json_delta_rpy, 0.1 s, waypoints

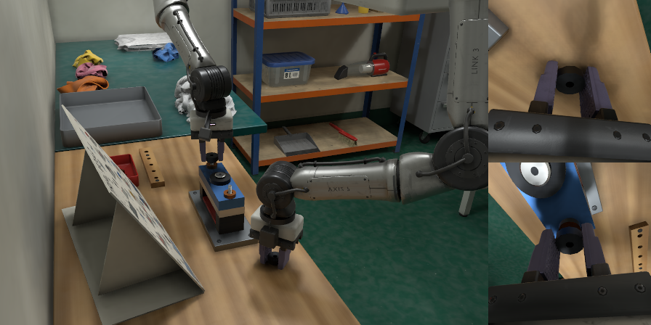R 360 -104 139, 0 0 -100, 94 -33 0, 29. L 334 162 14, 0 0 -100, -60 80 0, 29. Base. Camera 746 820 633, -40 -79 -46, -89 45 2

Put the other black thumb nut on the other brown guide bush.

{"right": {"position": {"x": 0.0, "y": 0.0, "z": -6.0}, "rotation": {"roll": -0.2, "pitch": 0.0, "yaw": -0.2}, "grip": 0.21}, "left": {"position": {"x": -0.2, "y": -0.9, "z": 0.9}, "rotation": {"roll": -0.1, "pitch": -0.1, "yaw": -0.1}, "grip": 0.21}, "base": {"forward": 0.1, "left": 0.2, "turn_left": 0.0}}
